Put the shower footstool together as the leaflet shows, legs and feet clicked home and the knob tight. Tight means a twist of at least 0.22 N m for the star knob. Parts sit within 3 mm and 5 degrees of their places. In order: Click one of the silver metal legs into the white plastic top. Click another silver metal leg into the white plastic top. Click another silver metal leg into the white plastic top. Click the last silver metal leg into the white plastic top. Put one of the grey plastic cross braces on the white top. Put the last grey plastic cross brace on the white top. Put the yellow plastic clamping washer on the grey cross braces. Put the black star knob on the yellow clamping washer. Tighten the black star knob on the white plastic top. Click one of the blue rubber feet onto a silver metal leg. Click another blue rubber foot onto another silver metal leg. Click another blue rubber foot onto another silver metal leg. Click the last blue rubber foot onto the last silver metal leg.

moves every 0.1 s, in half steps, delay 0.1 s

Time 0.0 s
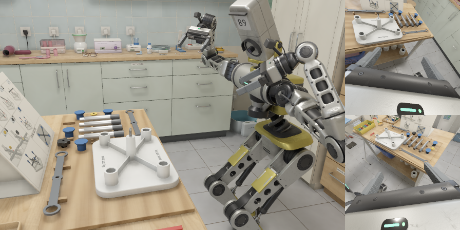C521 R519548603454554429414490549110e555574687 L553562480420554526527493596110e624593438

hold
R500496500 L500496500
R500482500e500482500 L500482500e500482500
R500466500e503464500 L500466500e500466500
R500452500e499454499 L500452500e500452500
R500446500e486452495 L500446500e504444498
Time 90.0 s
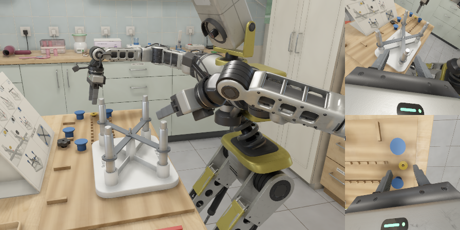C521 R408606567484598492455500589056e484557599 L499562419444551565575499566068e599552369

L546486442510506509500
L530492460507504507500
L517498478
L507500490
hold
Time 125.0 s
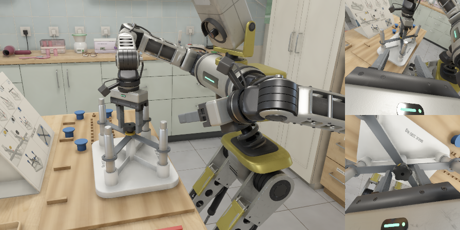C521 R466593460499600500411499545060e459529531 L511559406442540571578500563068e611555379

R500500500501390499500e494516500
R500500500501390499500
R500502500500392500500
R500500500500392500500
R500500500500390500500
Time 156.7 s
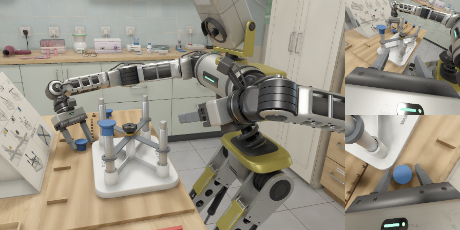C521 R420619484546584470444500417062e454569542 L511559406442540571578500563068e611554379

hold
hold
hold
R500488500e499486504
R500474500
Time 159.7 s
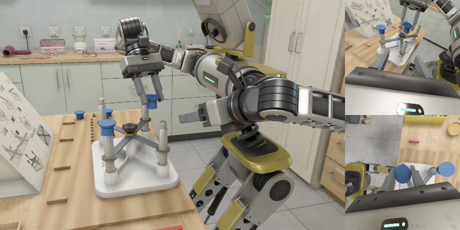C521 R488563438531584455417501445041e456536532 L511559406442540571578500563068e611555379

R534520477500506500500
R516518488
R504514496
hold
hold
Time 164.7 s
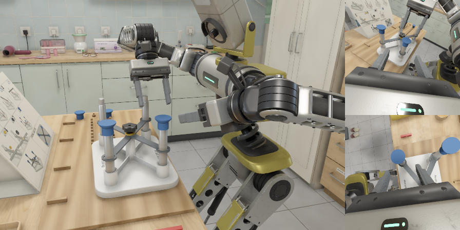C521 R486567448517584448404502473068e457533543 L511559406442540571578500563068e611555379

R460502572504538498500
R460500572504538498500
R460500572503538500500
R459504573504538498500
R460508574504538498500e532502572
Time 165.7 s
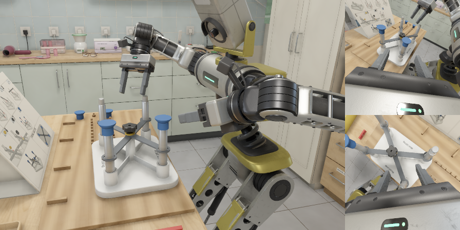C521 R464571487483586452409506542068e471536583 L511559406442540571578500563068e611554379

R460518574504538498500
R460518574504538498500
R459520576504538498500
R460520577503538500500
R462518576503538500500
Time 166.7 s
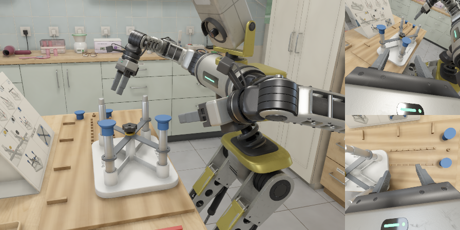C521 R443582527460589477459505591068e491550604 L511559406442540571578500563068e611554379

R463536577504538498500
R463536577504540498500
R463536577503540500500
R463536577503538500500
R466538577503538497500
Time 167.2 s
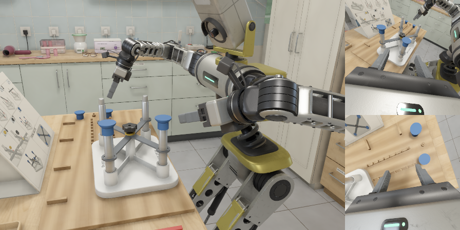C521 R432592548457590495493502600068e498554608 L511559406442540571578500563068e611554379

R467538573503536497500
R470538567503532500500
R476536554503526500500
R484532536503520500500
R491524519
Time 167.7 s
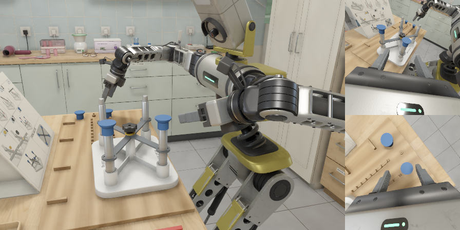C521 R425602565459591509522500598068e500556609 L511559406442540571578500563068e611554379

R496514507500504500500
R499506504
hold
hold
hold
R501516499
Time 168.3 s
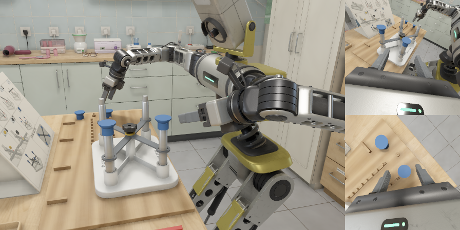C521 R424604566459591511525500597068e500556609 L511559406442540571578500563068e611554379

R500532500
R500544500
R500546500
R501544499
R500538500
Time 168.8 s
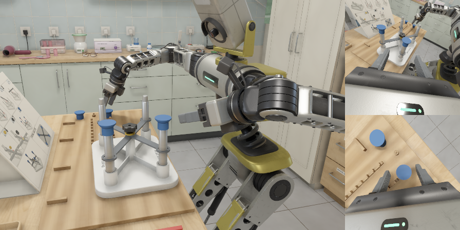C521 R424613566459591511525500597068e500557608 L511559406442540571578500563068e611554379

R500528500
R500518500
R500510500
R500504500
hold
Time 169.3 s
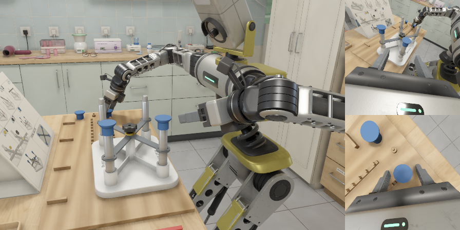C521 R424619566459591511525500597068e499557608 L511559406442540571578500563068e611554379

R500500500500500500471
hold
hold
hold
hold
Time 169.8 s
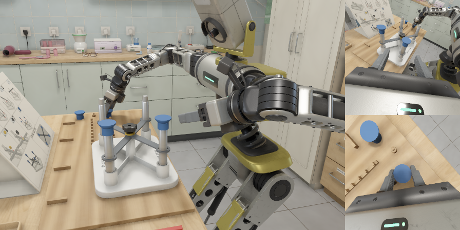C521 R424620566459591511526500597042e499557608 L511559406442540571578500563068e611554379

hold
R500488500
R500474497
R501458493500498500500
R503446484500496500500
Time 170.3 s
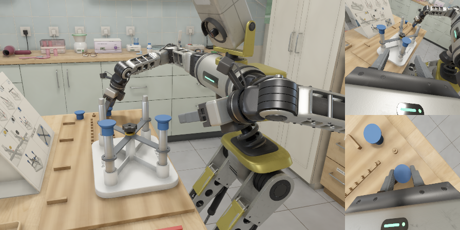C521 R424616566459591511525500597040e499557608 L511559406442540571578500563068e611554379

R505436467500494500500
R507432450500490500500
R510432431500484500500
R511434419500482500500
R513436410500480500500
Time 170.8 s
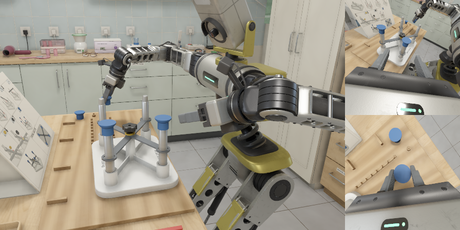C521 R426599554458591506516500599041e496555607 L511559406442540571578500563068e611554379

R513438407500480500500e446472468
R515440406500480500500e443466459
R515444406500480500500e442464454
R514448403500478497500
R514448400499478499500
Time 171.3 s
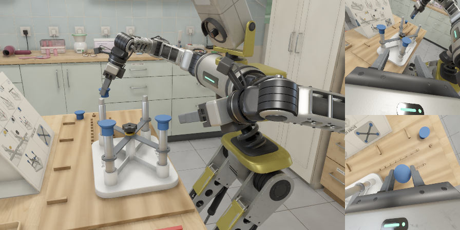C521 R430583529457591499497500600041e481548597 L511559406442540571578500563068e611554379

R516448401500478500500
R517450400500478500500
R517456397500476500500e458458427
R516460399500476500500
R515470406500480500500
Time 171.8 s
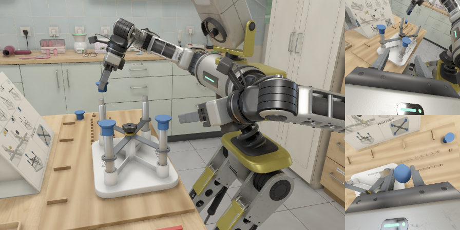C521 R435570502459591491476499597041e467538579 L511559406442540571578500563068e611554379

R514480416499482499500
R511494437497486500500
R506506460499490501500
R502512480
R500512492500498500500
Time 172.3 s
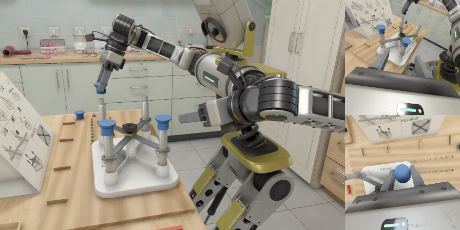C521 R438567485461591485464500593041e461533564 L511559406442540571578500563068e611554379

hold
R500502500
hold
hold
R500506503
R500510503
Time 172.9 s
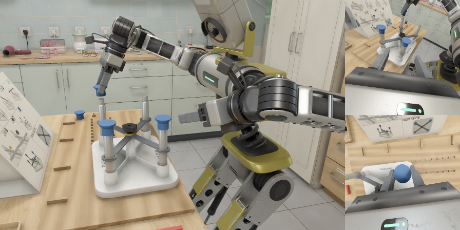C521 R438569484461591485463500593041e461534563 L511559406442540571578500563068e611554379

R499514501
R500518500
R500522500
R500522500
R500518500
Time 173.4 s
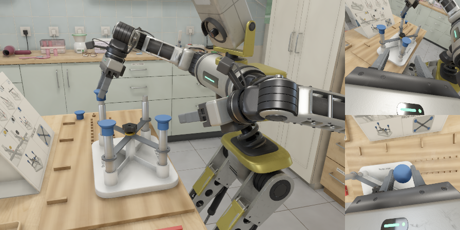C521 R437573484461591485463500593043e460536564 L511559406442540571578500563068e611554379

R500514500
R500508500499500499505
hold
hold
R500500500500500500490
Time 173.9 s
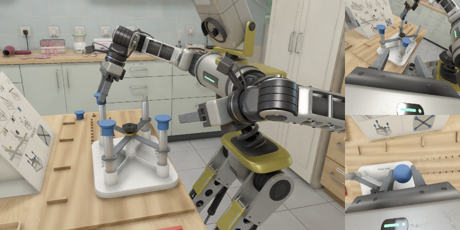C521 R437576484461591484463501593044e460538564 L511559406442540571578500563068e611554379

hold
R500502500
R500510500
R501518501
R501522501
R500528500
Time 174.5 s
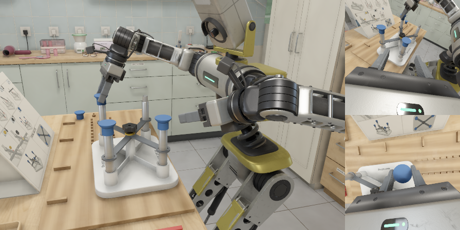C521 R438576484460590484464501593044e460538565 L511559406442540571578500563068e611554379

hold
hold
R500518500
R500510500
R500502500
R500494500
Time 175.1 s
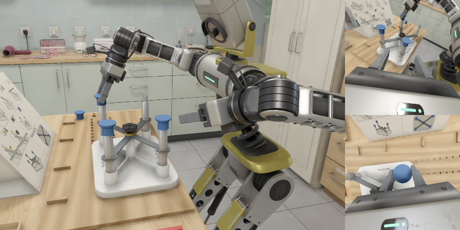C521 R437577484460590484464500593044e460538564 L511559406442540571578500563068e611554379

hold
hold
R500496500
R500500500500500500524
hold
R501502501
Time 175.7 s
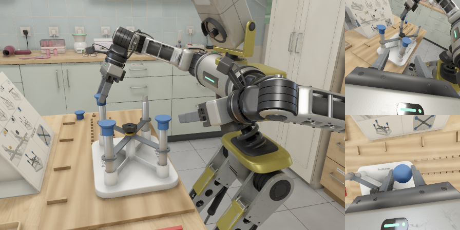C521 R437577484461591484464500593053e460538564 L511559406442540571578500563068e611554379

hold
R501500501
R499484501
R496466504
R492448515500502500500e510474507
R486438528500504500500
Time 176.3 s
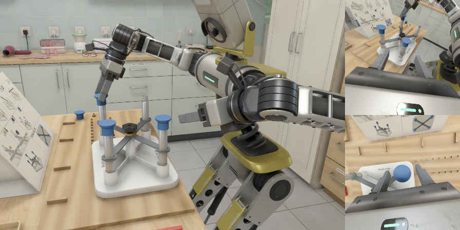C521 R437573485461591484464500593068e460537564 L511559406442540571578500563068e611554379

R474432544500506500500
R465430557500508500500
R460432569500508503500
R459438573500510503500
R457460575501510501500
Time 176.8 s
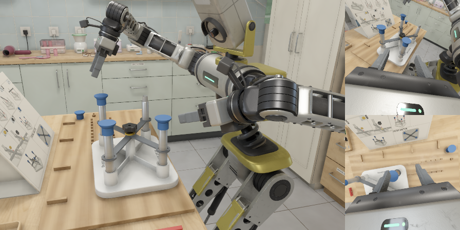C521 R430555497460590486469500595068e465532571 L511559406442540571578500563068e611554379

R457490572500510500500
R457524572500510500500
R457550572501510501500
R457566572500510503500
R457570572499510501500
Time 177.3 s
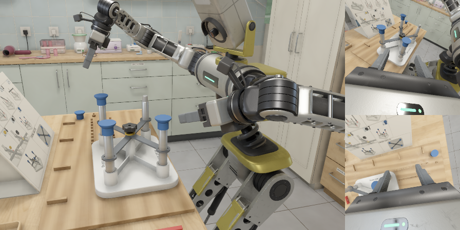C521 R418555517458590490477500597068e469536581 L511559406442540571578500563068e611554379

R459572573500510500500e526530540
R460574572501510501500
R460574572500510503500
R460576572499510501500
R459576570500510500500
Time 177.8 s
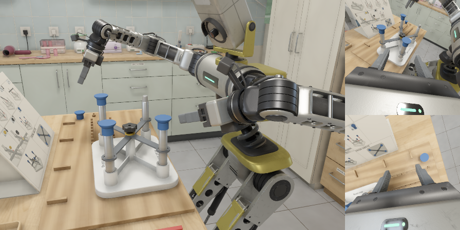C521 R407575536456590494486500599068e476546592 L511559406442540571578500563068e611554379

R459576570501510501500
R460576569500510503500
R464574564499510501500
R470566551500508500500
R478554537
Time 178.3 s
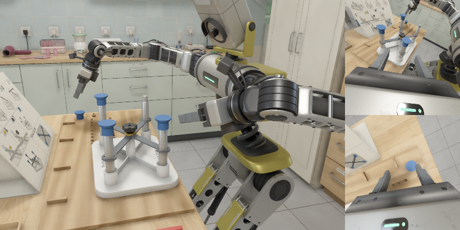C521 R396595554456590498496500600068e480553596 L511559406442540571578500563068e611554379

R488538522501502501500
R495524512
hold
R500502500
hold
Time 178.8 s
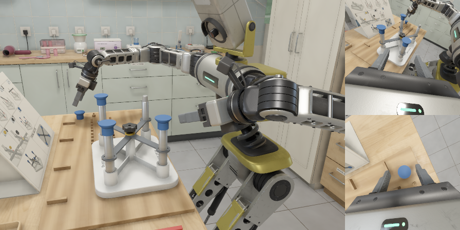C521 R393605560455589499498500600068e480555597 L511559406442540571578500563068e611554379

hold
R500514500
R500530500
R500544500
R500548500
R500546500
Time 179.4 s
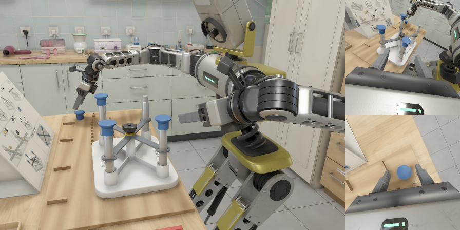C521 R393610560455589499498500600068e480557597 L511559406442540571578500563068e611554379

R500538500
R501528499
R500518500
R500510500e500496500
Re500496500
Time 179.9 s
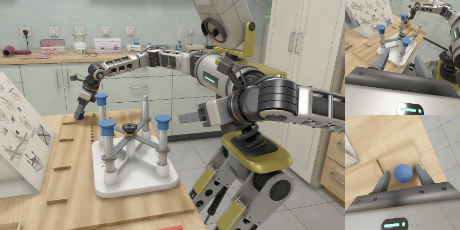C521 R393619560455589499498500600068e479559596 L511559406442540571578500563068e611554379

hold
hold
hold
R500500500500500500472
hold
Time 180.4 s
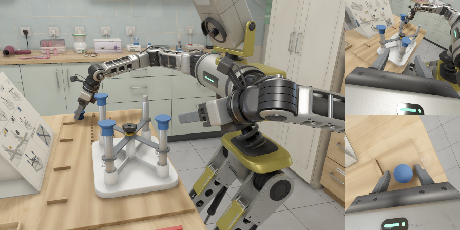C521 R393619560455589499498500600068e479559596 L511559406442540571578500563068e611554379

hold
hold
hold
hold
hold
R500488500
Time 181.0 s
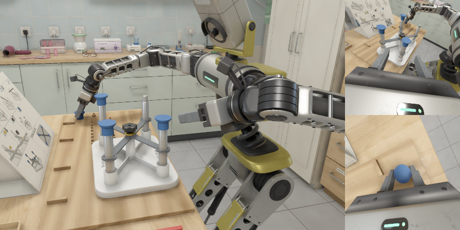C521 R393619560455589499498500600041e479559596 L511559406442540571578500563068e611554379

R501474499
R504458496499498501500
R512450489500494500500
R524448479500486500500
R538448467500478500500
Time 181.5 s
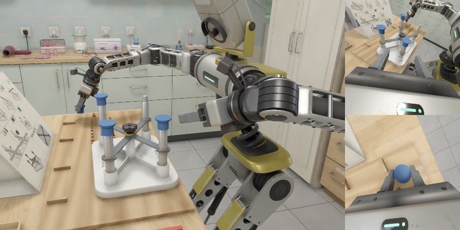C521 R395610558455589498494500600041e481557597 L511559406442540571578500563068e611554379

R553454456500470500500
R562458446500466500500
R566462441499464499500
R566462441499462499500
R568462442500460500500
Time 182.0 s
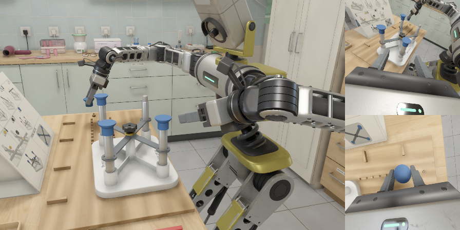C521 R410599545457589485466500594041e487555602 L511559406442540571578500563068e611554379

R569462441500460500500
R569462441501462499500
R569462441500462497500
R569462441499462499500e501486499
R570462442499462499500
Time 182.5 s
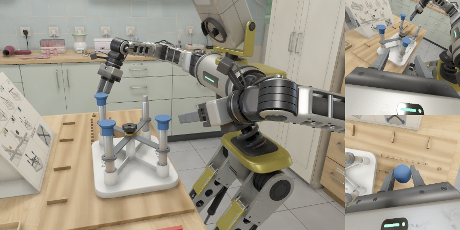C521 R429588530466589471435500576041e489554603 L511559406442540571578500563068e611554379

R570462442500462500500
R570462442500460500500
R570462442500460500500
R570462442499462499500
R570462442500462497500
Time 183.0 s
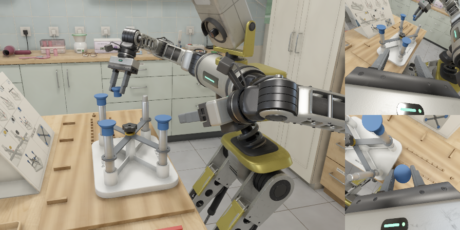C521 R448578515477589461413499549041e486550601 L511559406442540571578500563068e611554379

R569462444501462499500
R569462444500462500500e469468469
R569462447499462499500
R564470450499466499500
R556480456500470500500
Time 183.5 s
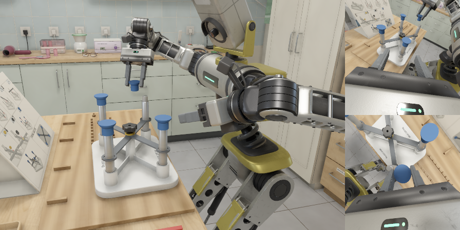C521 R467568500493589456401500516041e478543593 L511559406442540571578500563068e611554379

R542492468500476500500
R530502479499484499500
R515512489499492499500
R504512496
R500508500
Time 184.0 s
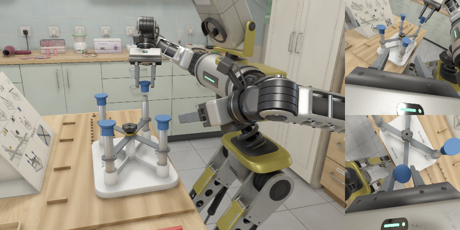C521 R475568494500589455400500500041e473540587 L511559406442540571578500563068e611554379

hold
hold
hold
R500508500
R500516500
R500522500
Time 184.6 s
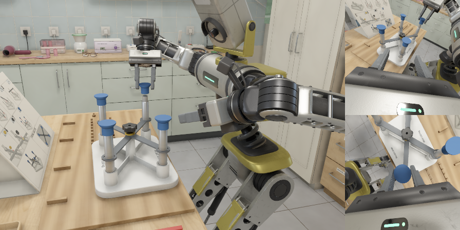C521 R475570494500589455400500500041e473541587 L511559406442540571578500563068e611554379

R500524500
R500524500503500500497
R500520500503500500505
R500512500500500500500
R500504500
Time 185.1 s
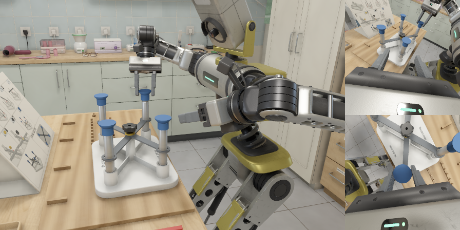C521 R475575494500590456400500500044e473543588 L511559406442540571578500563068e611554379

hold
R500500500500500500490
hold
R500502500
R500510500
R500518500
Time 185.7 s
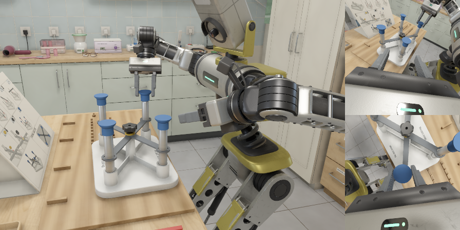C521 R475576494500590455400500501044e473543588 L511559406442540571578500563068e611554379

R500520500
R500526500
R500526500
R500524500
R500518500
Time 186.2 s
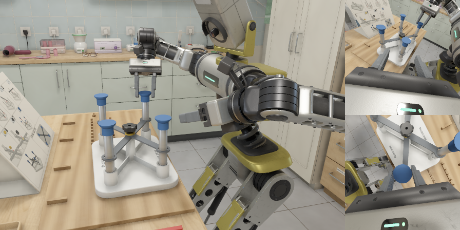C521 R475576494499589454400500501044e473544589 L511559406442540571578500563068e611554379

R500508500
R500500500
R500494500
R500492500
hold
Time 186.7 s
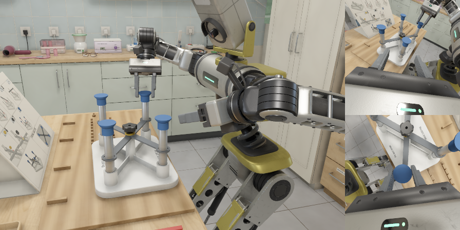C521 R475576494500589455400500501044e473544588 L511559406442540571578500563068e611555379

hold
hold
R500498500
R500502500500500500524
hold
hold
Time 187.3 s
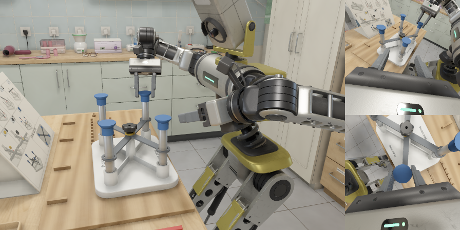C521 R475576494500590456400500501050e473544588 L511559406442540571578500563068e611554379

hold
R501500501
R500488503
R500472506
R502460515e513484512
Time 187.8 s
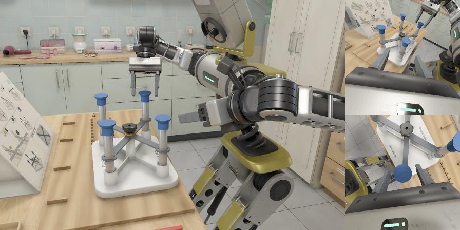C521 R475574494500590456400500501068e473544588 L511559406442540571578500563068e611554379

R506456532
R507458555
R510462573
R512468586
R513470590
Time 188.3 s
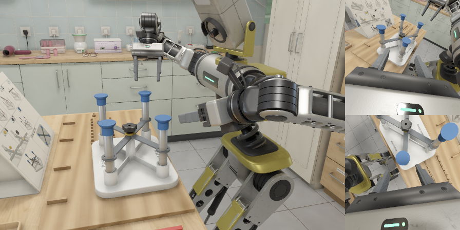C521 R477563507500589455400500501068e481543596 L511559406442540571578500563068e611554379

R512476583
R509480567
R507486546
R503492530
R501498514
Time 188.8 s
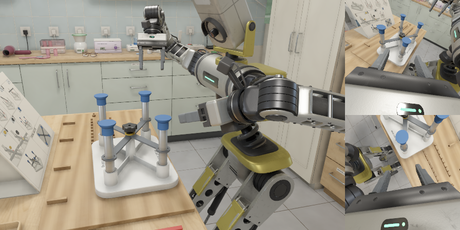C521 R479558525500589455400500501068e496549606 L511559406442540571578500563068e611554379

hold
R500500500
hold
hold
hold
